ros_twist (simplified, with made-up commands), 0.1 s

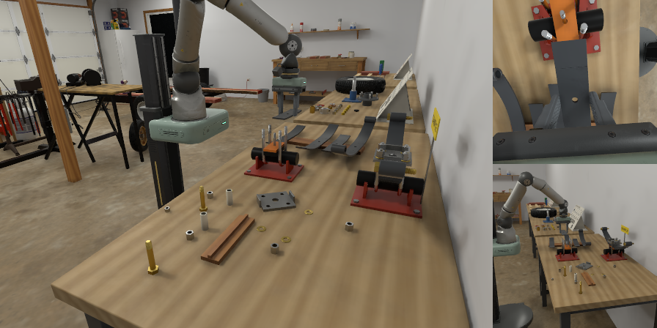R 495 -31 981, -1 -5 -100, -100 9 0, 45. Base. Camera 825 -1080 1216, -40 84 -37, 91 42 -3

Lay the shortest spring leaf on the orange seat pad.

twist: {linear: {x: -0.006, y: -0.277, z: 0.085}, angular: {x: 0.17, y: -0.03, z: 0.15}}
gripper: {position: 0.035}
cmd_vel: {linear: {x: 0.000, y: 0.000}, angular: {z: 0.00}}
